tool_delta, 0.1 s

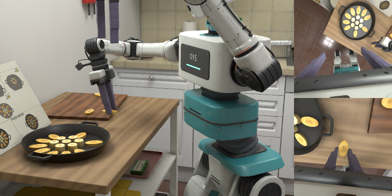R -148 472 1578, 22 97 -7, 34 -1 94, 33. L -124 151 1293, 0 100 0, -37 0 93, 128. Base. Camera 556, 0 26 97, 100 1 0

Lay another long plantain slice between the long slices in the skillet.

R493448501501500500496 L500500500500500500500 B500500500
